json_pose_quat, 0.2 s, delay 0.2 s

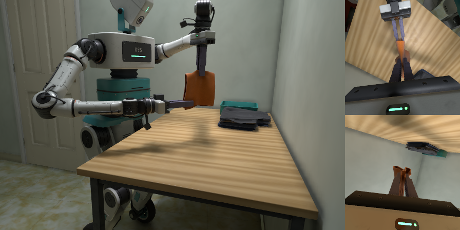R 476 -26 954, 50 87 1, -87 50 0, 16. L 500 19 1081, 0 0 -100, -87 50 0, 9. Base. Camera 997 -857 1120, -58 79 -22, 80 59 2
{"right": {"position": [0.476, -0.026, 0.954], "rotation": [0.615, -0.352, 0.609, 0.356], "gripper": 0.016}, "left": {"position": [0.500, 0.019, 1.081], "rotation": [0.001, -0.500, 0.866, 0.001], "gripper": 0.009}, "base": [0.000, 0.000, 0.000]}

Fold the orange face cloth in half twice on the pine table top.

{"right": {"position": [0.476, -0.027, 0.954], "rotation": [0.612, -0.355, 0.613, 0.352], "gripper": 0.006}, "left": {"position": [0.499, 0.020, 1.083], "rotation": [0.028, -0.498, 0.865, -0.049], "gripper": 0.004}}
